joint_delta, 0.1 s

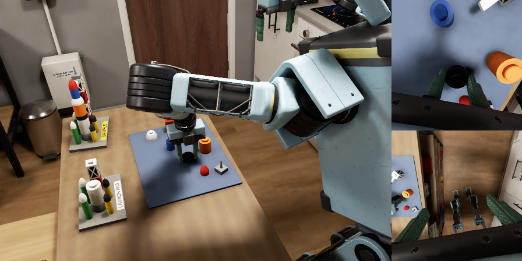R joints 121 8 -67 87 100 -114 83, 432 2 344, 0 0 -100, 0 -100 0, 110. L joints -36 119 27 118 89 -55 32, 394 373 34, 0 1 -100, -28 -96 -1, 39. Torso joints 459. Base. Camera -395 772 768, 71 -39 -58, -52 -85 -6

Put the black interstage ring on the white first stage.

R500499500499500500501500 L565447479497521450438462 B500500500
